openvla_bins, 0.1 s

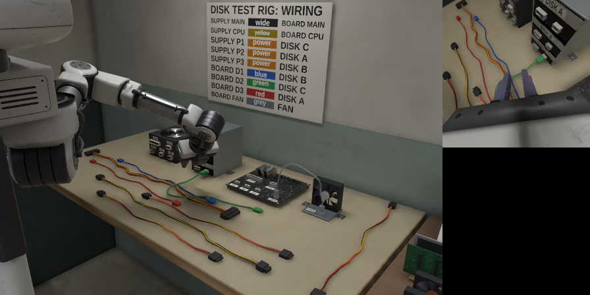R -98 46 1218, -30 45 84, 90 -17 41, 24. Base. Camera 549, 0 -94 -34

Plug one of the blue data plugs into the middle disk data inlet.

128 130 124 127 104 119 55 128 128 128
